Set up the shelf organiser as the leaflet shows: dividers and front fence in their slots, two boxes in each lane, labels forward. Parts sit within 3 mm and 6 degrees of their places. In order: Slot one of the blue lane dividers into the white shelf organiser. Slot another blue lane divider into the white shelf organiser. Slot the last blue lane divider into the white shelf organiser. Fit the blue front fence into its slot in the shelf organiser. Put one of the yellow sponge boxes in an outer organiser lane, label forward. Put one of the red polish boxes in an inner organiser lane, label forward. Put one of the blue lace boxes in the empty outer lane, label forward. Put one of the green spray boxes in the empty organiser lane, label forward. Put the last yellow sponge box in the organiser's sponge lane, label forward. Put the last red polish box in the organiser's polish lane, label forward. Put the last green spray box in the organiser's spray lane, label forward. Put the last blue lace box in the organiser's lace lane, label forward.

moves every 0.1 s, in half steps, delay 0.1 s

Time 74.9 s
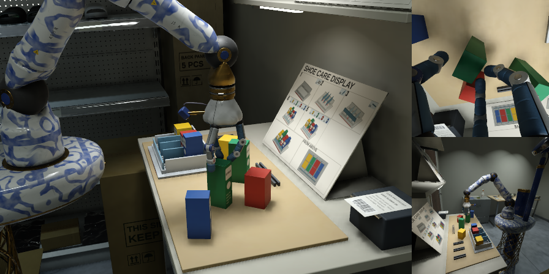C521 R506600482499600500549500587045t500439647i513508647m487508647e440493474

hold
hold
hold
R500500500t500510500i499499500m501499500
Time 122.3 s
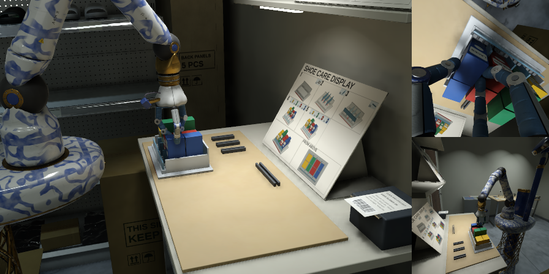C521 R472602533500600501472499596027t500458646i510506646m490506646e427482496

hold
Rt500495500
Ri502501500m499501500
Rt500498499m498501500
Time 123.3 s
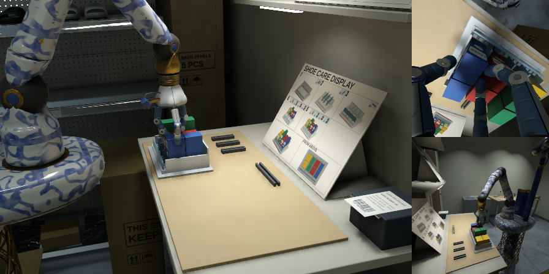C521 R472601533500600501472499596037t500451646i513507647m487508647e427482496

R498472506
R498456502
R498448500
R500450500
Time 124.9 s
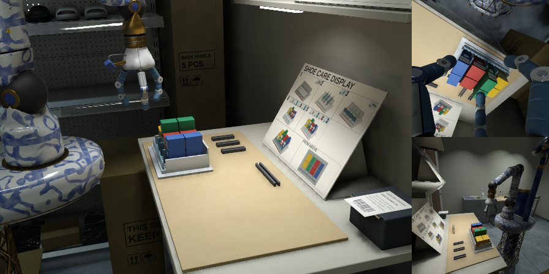C521 R451575528502600501472500596083t500451647i543525647m457525647e387473499

R482500494
hold
hold
hold
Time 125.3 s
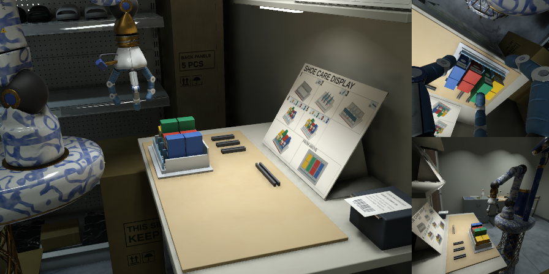C521 R447574527501600501472499596084t500450647i543525647m457525647e380473500

Rt500497500i497498500m503498500
Ri499499501m501499501
Ri499499501m501499501
Ri499499501m501499501
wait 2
Ri499499501m501499501
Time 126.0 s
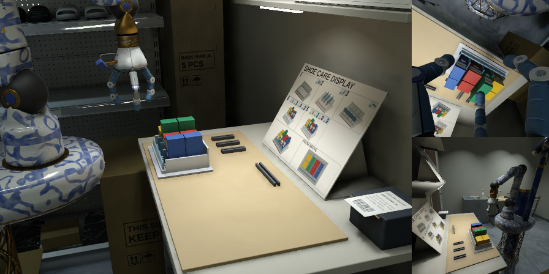C521 R447574527501600501472500596082t500448647i541523648m459524648e381473500

Ri499499501m501499501
hold
Ri498499500m502499500
Ri498499500m502499500
Ri498499500m502499500
R502500502i498499500
R512498512i498499500m502499500
R526498528i498499500
R548500552i498499500
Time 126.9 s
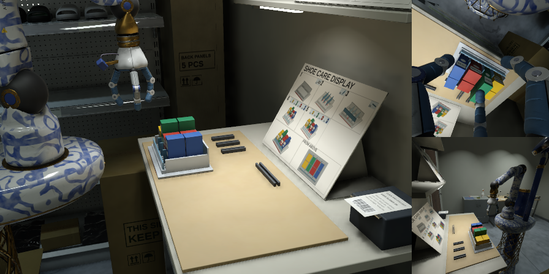C521 R448574528501600501472500596078t500448647i538522649m462522649e382473500

R571504574500502500500m502499500
R585518589i498499500
R589538595500502502500
R587562593i498499500m502499500
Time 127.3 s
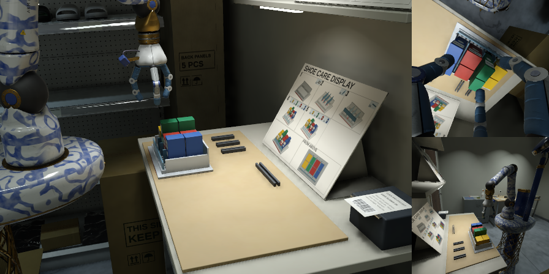C521 R462576543500600500473500596075t500448647i536521649m463521649e406475497

R579578585502502498500
R558568564502502498500i498499500
R536546540m502499500
R518522518i498499500
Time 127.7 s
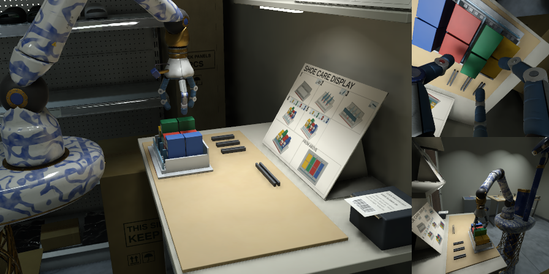C521 R477589560498600500474500596073t500448647i535520649m465520649e435487504

hold
Ri498499500m502499500
hold
Ri498499500
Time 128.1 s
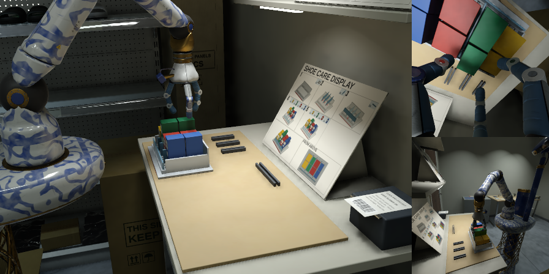C521 R480592562499600500474499597070t500448647i533519649m466519649e438490506

Rm502499500
Ri497499500m503499500
Ri498499500m502499500
Ri498499500
Ri498499500m502499500
hold
Ri498499500
Ri498499500m502499500
hold
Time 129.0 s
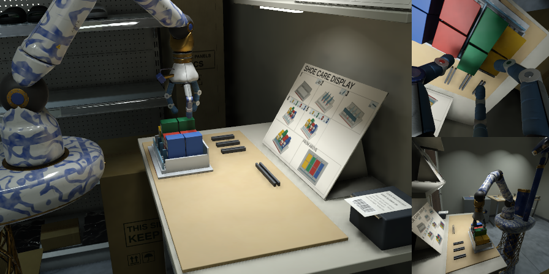C521 R480592562499600500474499596062t500448647i527516649m472516649e438489506

Ri498499500
Ri498499500m502499500
Ri498499500
Ri498499500m502499500
Ri498499500m502499500
R500502500500502500500i494497499m505497499
R500506500i494497499m506497499
R500512502i494496499m506497499
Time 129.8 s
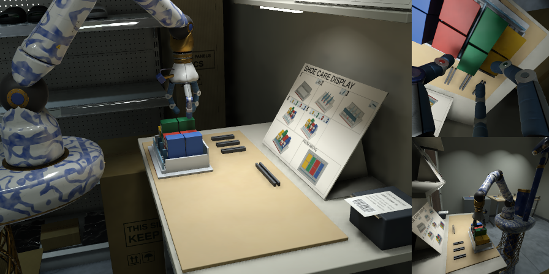C521 R480593562499600500475499597053t500448647i521512648m477513648e438490506

R502518502500502498500i494496499m505497500
R502522500i494496499m505497499
R500522498m505497499
R500520500m505497499
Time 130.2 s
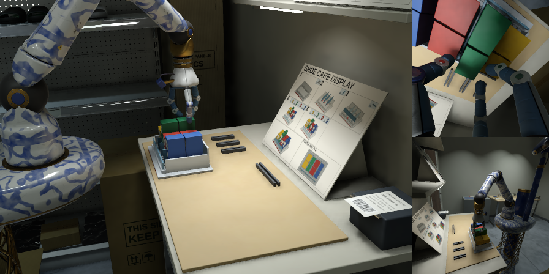C521 R480596562500600500475500597044t500448647i515509647m483510648e439491507

R500516500
R500510498
R502504494
R502500494
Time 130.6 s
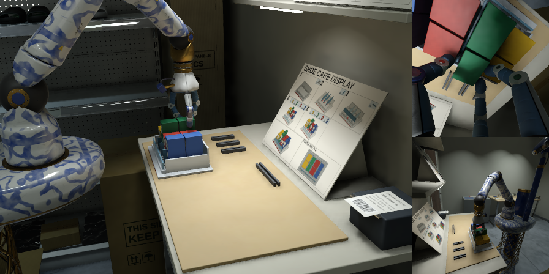C521 R480599562500600500475500597040t500448647i513508647m487508647e440492507

R500500496
hold
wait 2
R500500500t500506500i499499500m501499500
R500502500t500511500
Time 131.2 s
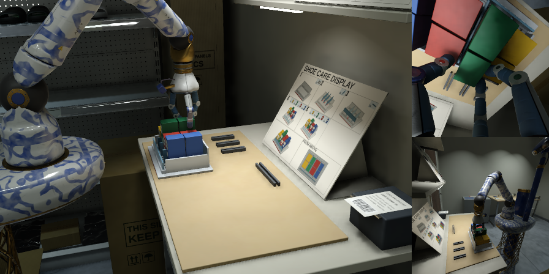C521 R480600562500600500475500597040t500448647i513508647m487508647e440492507

Rt500512500
Rt500512500
Rt500502500i498499499m502499499
Rt500502499i493495496m506495496
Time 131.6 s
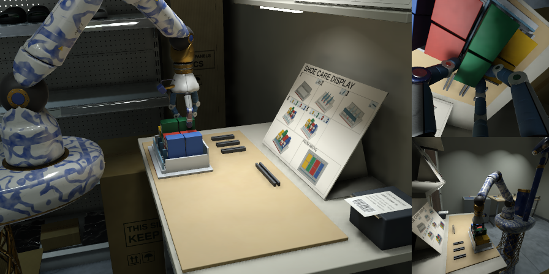C521 R480600562500600500475500597031t500459647i513508647m488508647e440492507

hold
Rt500504499m506496498
Rt500506499i498497499m503498499
R500496500
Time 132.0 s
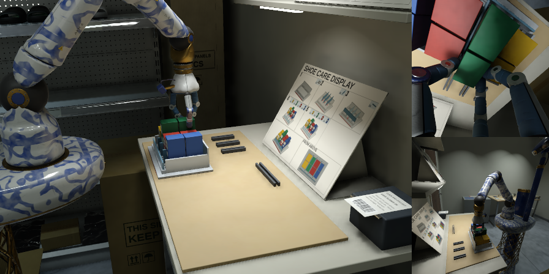C521 R480600562500600500475500597026t500457647i509506645m492506645e440492507

R500492500t500505499i499497500m500498500
R498494500i496497498m502497499
R496498500
R498502500
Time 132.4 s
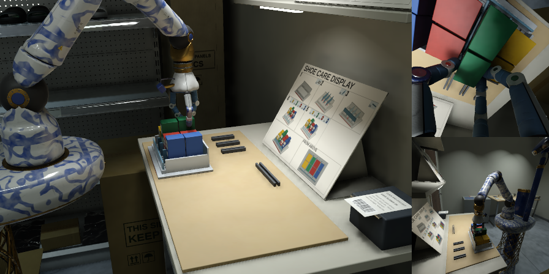C521 R480599562500600500475500597026t500458647i509506646m492506646e440491507

R498504500
R500504498
hold
R500500500
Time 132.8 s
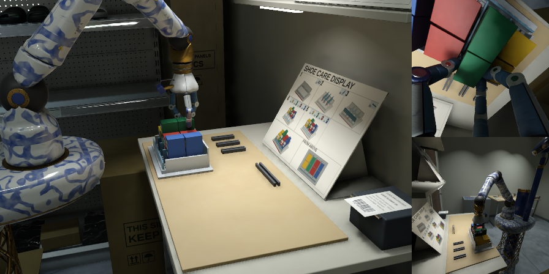C521 R480600561500600500475500597026t500458647i508506645m492506646e440492507

hold
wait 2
Rt500495500i501501500m499501500
hold
Rt500495500
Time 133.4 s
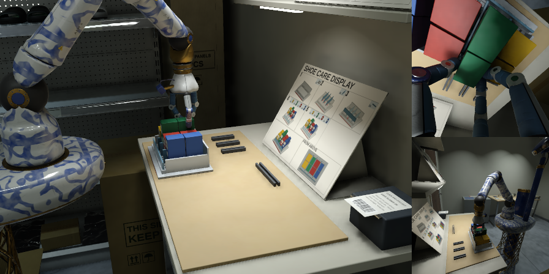C521 R480600562500600500475500597026t500457647i508506645m492506646e440492507

Rt500496500i502501500m499501500
Rt500498500m498501500
Rt500500501
Rt500501500i502500500
Ri503500501m497500501
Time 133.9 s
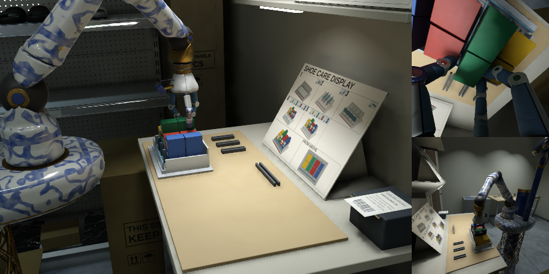C521 R480600562500600500475500597033t500451647i510508645m490508646e440492507

hold
Rt500499500
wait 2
R498494502
R498488506
R498474506
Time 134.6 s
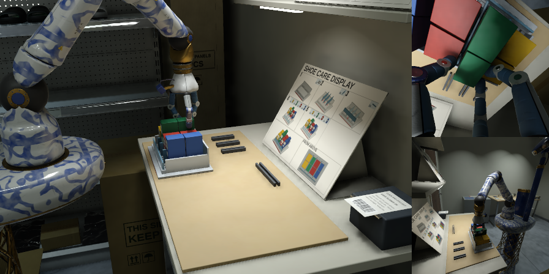C521 R479600562500600500475500597036t500451647i512507646m487508646e440491507

R500464502
R500458500e490490488
R500458500
R500474500
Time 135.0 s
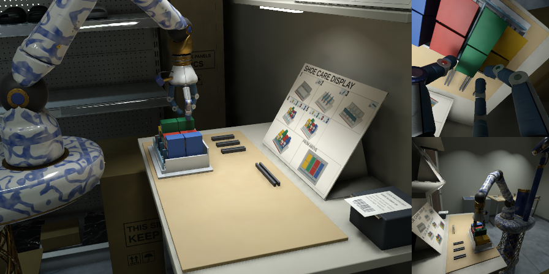C521 R479593563500600500475500597036t500451647i513507646m487508646e437489506

hold
hold
hold
R490486496t500514500i515508501m486508501
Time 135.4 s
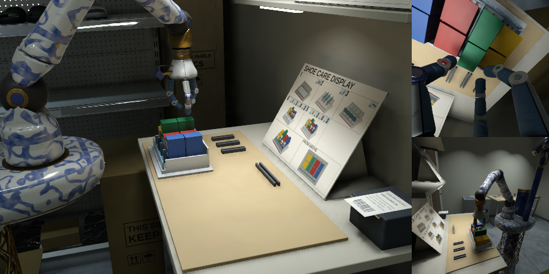C521 R479590563500600500475500597036t500451647i513507646m487508646e436489505

R474470492t500508500i523513500m478513500
R450448486t500500499i525514500m475514500
R428434483t500490500i520512500m480512500
R410440477t500491500i512507500
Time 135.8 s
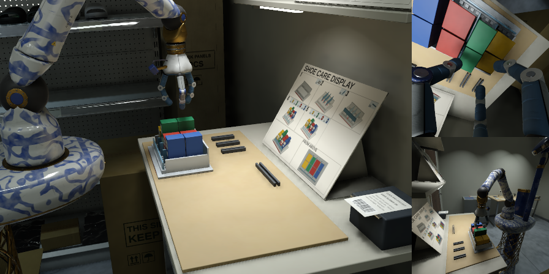C521 R474584561500600500475500597059t500459647i531518647m469518647e430484503

R400458473
R404478475
R416492479
R440500484
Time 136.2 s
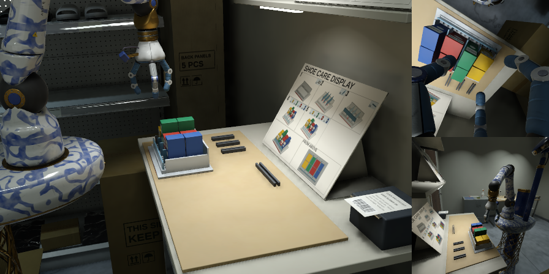C521 R454574556501600500476500597083t500450647i543525647m458525647e408475500

R464500490
R484500496
hold
hold
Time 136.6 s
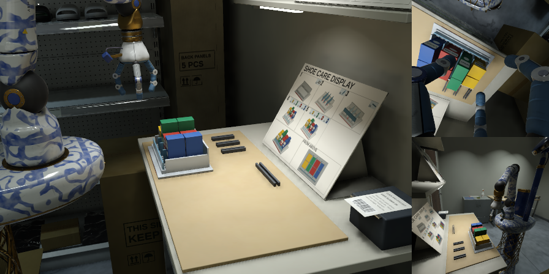C521 R446574554500600500476500597083t500450647i543525647m457525647e398473500

hold
R506500498t500506500i495497500m504497500
R514500496t500511500i490494500m509494500
R522498494t500512500i490494500m510494500
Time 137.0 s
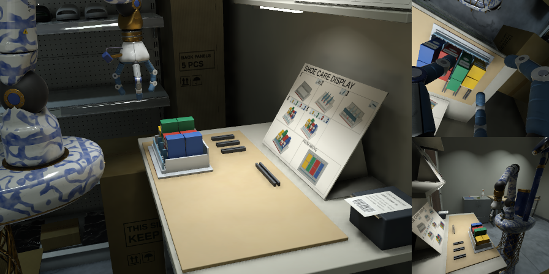C521 R446574553500600500476500597079t500453647i541524647m459524647e399473500

R528498494t500512500i489494500m511494500
R538500492t500512500i489494500m511493500
R548504490t500512500i489494500m512493500
R556508490500500500500t500512500i489493500m512493500
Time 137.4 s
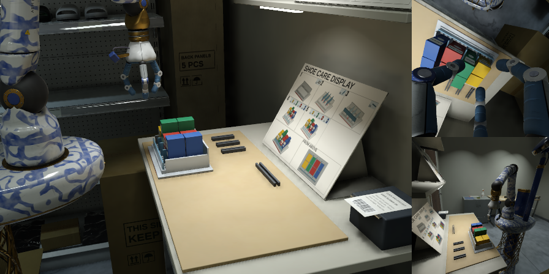C521 R453574552500600500476500597048t500469647i528516647m472516647e405474499

R558512488t500513500i489493500m512493499
R560520486t500512500i489494500
R562526486500500500500t500504498i494497497m507496497
R562532488t500502500i497499500m502499500
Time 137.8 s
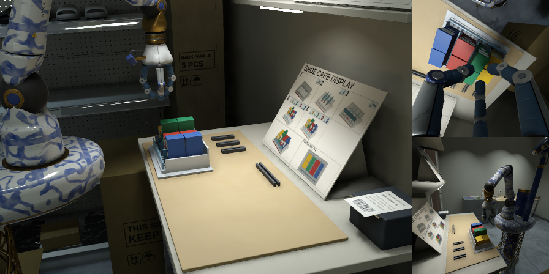C521 R465578549499600500475500597018t500484647i515509647m485509647e417478498

R560536488t500502499i497498499m502499499
R556540488t500508498i492495497m507496497
R552542488t500500501i500499500m500500501
R542534492t500503499i495497498m505497498
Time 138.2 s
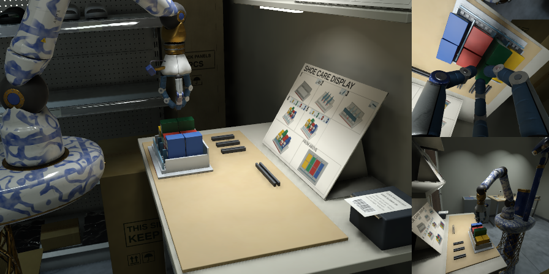C521 R476585547498600500475499597011t500487646i511507646m488507645e427482498

R530524494t500498501i503502502m498501502
R520518496
R516516496t500498501
R510510498
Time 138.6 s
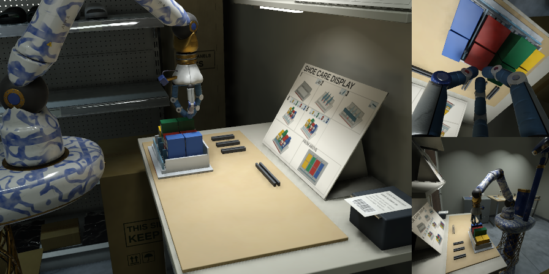C521 R484591545499600500475499597010t500487646i511506646m489506646e434486498

hold
hold
hold
R502508500
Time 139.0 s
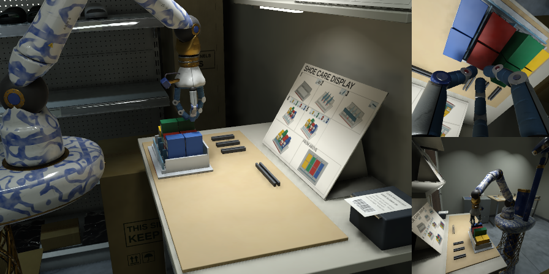C521 R485592545499600500475499597012t500486646i512507646m488507646e435487498

R502520502
R500530502e518512500
R500534500e518514500
R500530498e514512502
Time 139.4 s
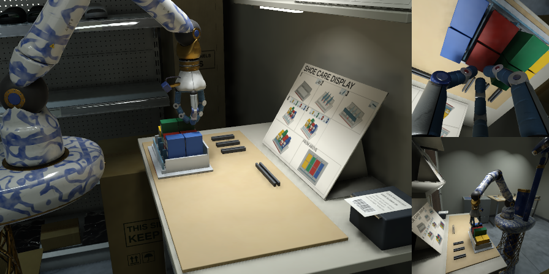C521 R485597546499600500475499597012t500486646i512507646m488507646e438489498

R500522500e510508504
R498512500e506504502
Re502500500
R500500498
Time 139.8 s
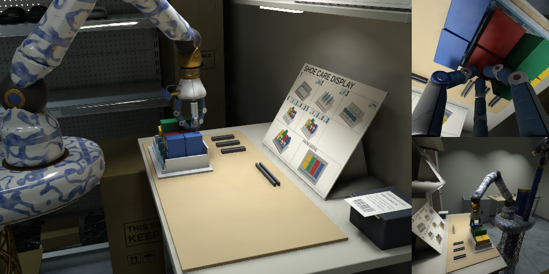C521 R485601545499600500475499597012t500486646i512507646m488507646e440490499

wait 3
R500500500
R500504500
R500506500
R500506500
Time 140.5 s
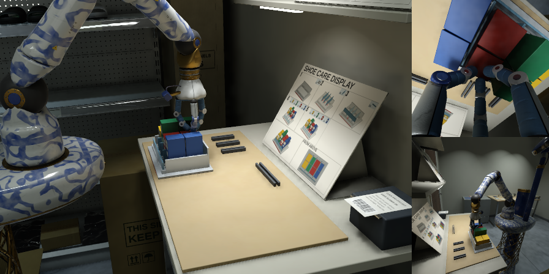C521 R485601545499600500475499597012t500486646i512507646m488507646e440490499

R500506500
R500506500
R500500500
hold
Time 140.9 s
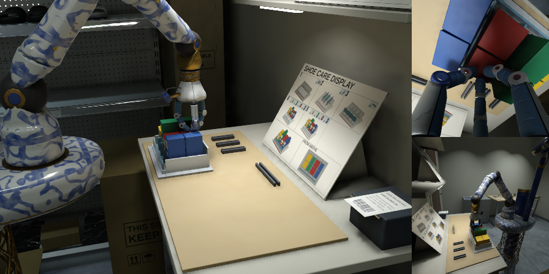C521 R485602545499600500475499597012t500486646i512507646m488507646e440491499

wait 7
R498502498
hold
R496502496
Rt500499501
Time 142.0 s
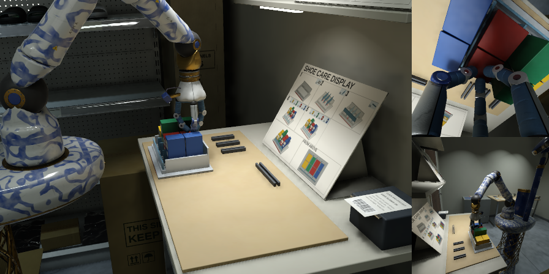C521 R485602545499600500475499597012t500486646i512507646m488507646e440490499

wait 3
R498504498
R498502498
R498502496
hold
R498502498t500498501
